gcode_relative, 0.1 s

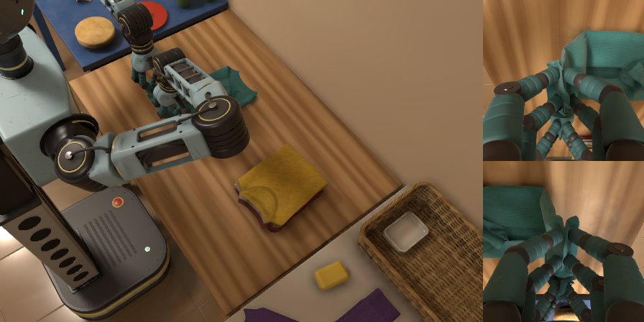R 356 -36 123, 0 17 -98, -100 0 0, 2, tips 18 -6 131, 19 12 131, -19 7 133, -19 -9 133. L 359 63 122, 0 -17 -99, 100 0 0, 0, tips 18 6 130, 19 -11 131, -19 -6 132, -19 9 132. Base. Camera 37 -725 1128, 33 37 -87, 81 -59 6

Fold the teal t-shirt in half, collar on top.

T1 G91 G1 X13.8 Y-0.3 Z4.1 A0.0 B0.0 C0.0 S0.0
T2 G91 G1 X13.7 Y-0.6 Z4.3 A-0.2 B0.0 C0.2 S0.0
